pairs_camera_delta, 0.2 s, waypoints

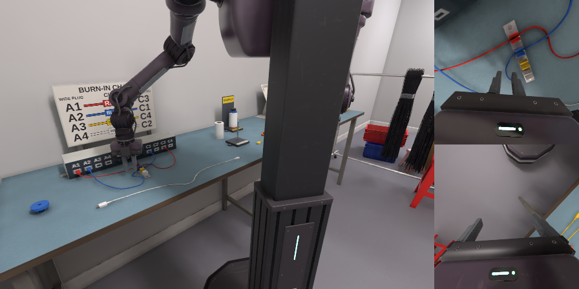R 514 -61 1054, 1 93 37, -97 -8 21, 110. L -353 100 875, 1 93 36, 98 -7 17, 21. Base. Camera 1230, -1 -93 -37

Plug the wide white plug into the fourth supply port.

R: position x=+0 y=+0 z=+0 | L: position x=-1 y=-11 z=-9 rotation rx=+0.6 ry=+0.2 rz=-0.2 grip=+8 | base forward=+0 left=+0 turn_left=+0.0
